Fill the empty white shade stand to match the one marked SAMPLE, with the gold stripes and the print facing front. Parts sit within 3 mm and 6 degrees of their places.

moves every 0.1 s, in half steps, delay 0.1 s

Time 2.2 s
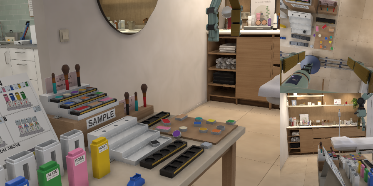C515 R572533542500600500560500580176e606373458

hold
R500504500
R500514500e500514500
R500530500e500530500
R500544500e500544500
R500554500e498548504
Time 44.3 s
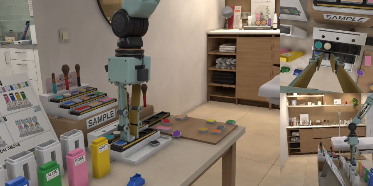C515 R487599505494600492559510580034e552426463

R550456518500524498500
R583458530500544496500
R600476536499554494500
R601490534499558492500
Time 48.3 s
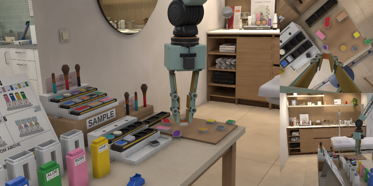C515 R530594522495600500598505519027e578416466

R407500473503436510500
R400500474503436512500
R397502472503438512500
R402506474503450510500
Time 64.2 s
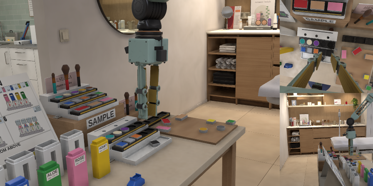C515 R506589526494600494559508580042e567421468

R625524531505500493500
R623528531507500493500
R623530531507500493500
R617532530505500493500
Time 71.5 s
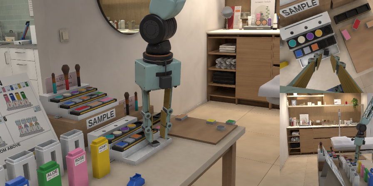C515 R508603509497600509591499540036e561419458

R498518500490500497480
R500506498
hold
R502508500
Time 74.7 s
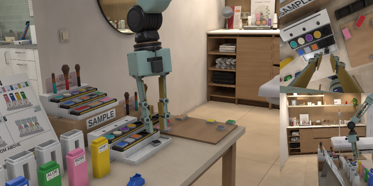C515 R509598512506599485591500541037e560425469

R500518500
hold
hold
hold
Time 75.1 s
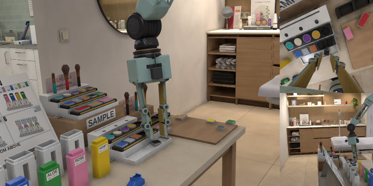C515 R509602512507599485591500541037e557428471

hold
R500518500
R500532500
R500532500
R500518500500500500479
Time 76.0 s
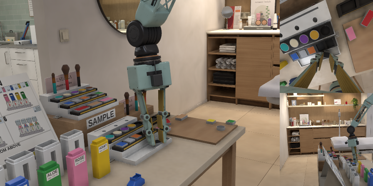C515 R508607512507599485591500542027e555431473

R500482500
R500460500500498502500
R500432500500492502500
R496420502500482504500
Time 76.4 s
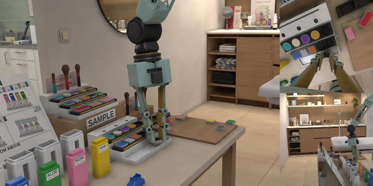C515 R508603512507599486591500542027e557429472

R489432509499468508500
R480458516499458510500
R471488521497452512500
R467506522499452512500
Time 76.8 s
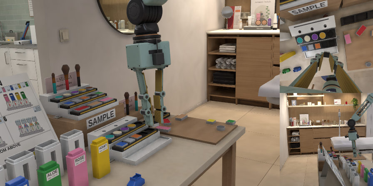C515 R506590514504599487580505559027e563422466

R469524525501462512500
R473530521501474510500
R482528514501488506500
R491524505
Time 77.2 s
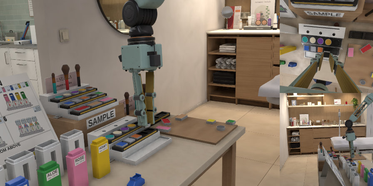C515 R500593518501599486560510579027e559427470

R498514502
hold
hold
hold
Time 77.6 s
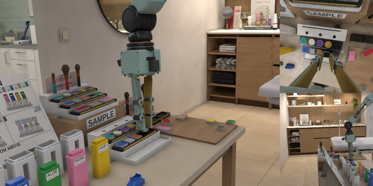C515 R499597519500599487559511580027e558428472

R500508500
R500514500
R500516500502498500500
R502510500
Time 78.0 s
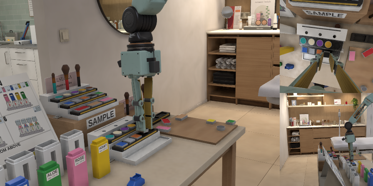C515 R499598519500599487559511580027e557429472

R504504500
R504502500498502498500
R500502502493500491500
R496506504490498485510
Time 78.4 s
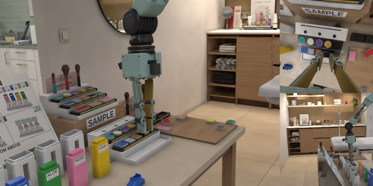C515 R500599519500599488559510580027e557429472

R496506502491498489507
R500502500496500496500
hold
hold
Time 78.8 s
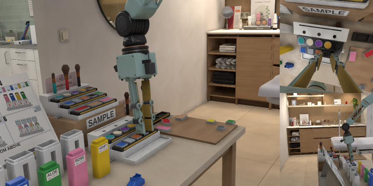C515 R499600519507598482559510580034e553433476

hold
R500480504
R500460516500500498540
R510450552499500494540
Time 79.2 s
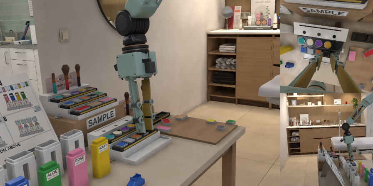C515 R499597520507598483559510580034e553433475

R516462590497498488540
R522484619496498485540
R522502625496498483528
R525516628498498482500
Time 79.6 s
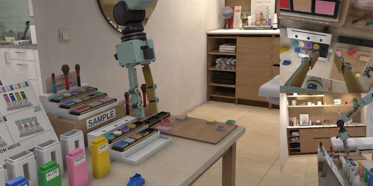C515 R502590538514597481559507580074e554436482

R523522626500498482500
R523528626502498482500
R522534621502498484500
R519538595
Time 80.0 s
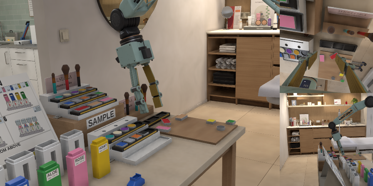C515 R507594564525594479559503581085e550454499

R513538564503498494500
R508526531
R501516512
hold
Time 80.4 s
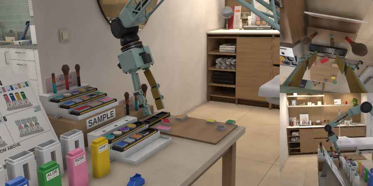C515 R509601575529593478558501581085e548467510

hold
hold
hold
R500520500
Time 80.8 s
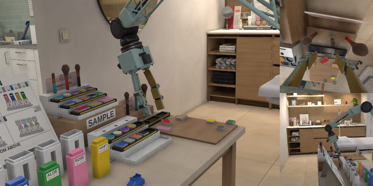C515 R509601575529594479558500581085e547467509

R500536500
R500536500
R500520500502500500477
hold
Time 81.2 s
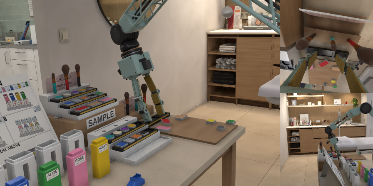C515 R509607575529593479558500581085e546469510

hold
hold
hold
hold
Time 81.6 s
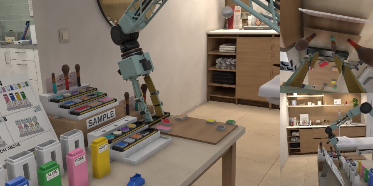C515 R509607575529594480558499581072e546469510

R500496500
R500480500
R500456498
R499420490
R499396478500500502500
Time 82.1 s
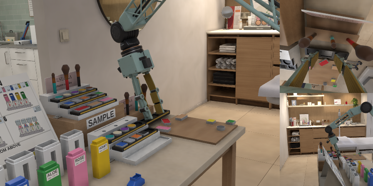C515 R509603575529594481558499581072e547467509

R496392451
R493408425500502502500
R491428402500502502500
R489440392500502504500
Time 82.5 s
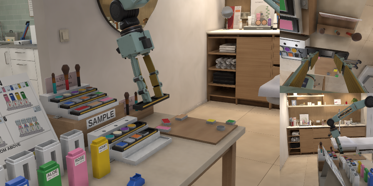C515 R508583566526595482558499581072e552451498

R487454386
R488464382498502504500
R490472380498500504500
R488478376498500504500
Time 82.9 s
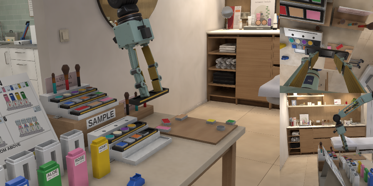C515 R506573543524596484559499581072e556435481

R486490376498502504500
R488502378498502504500
R489524384
R490550398496502504500
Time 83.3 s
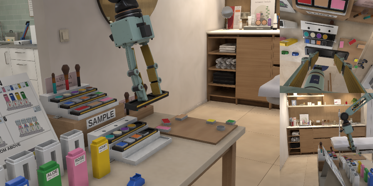C515 R504571518521597486559499581072e559423464

R492584435
R497606473
R498606496
R500586500
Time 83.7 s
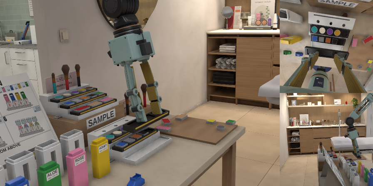C515 R502585504520597485559500581072e554425461

R500556500
R500536500
R500516500
hold
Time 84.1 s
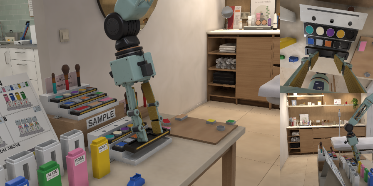C515 R503599504520597483560502580072e548431467

hold
R500510500
R500520500500498502500
R500520500
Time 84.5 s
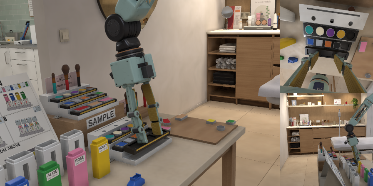C515 R502600504519597484560502580072e548431467

R500512500
R502506502
R504504504
R502502502502500498500
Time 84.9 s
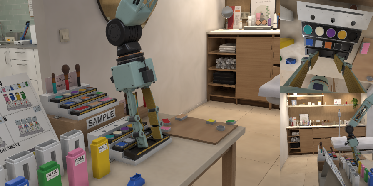C515 R503603504519597484559502581072e547433468

R500504500
R500504498504500496500
R502504498500500498500
R500506500493500491500
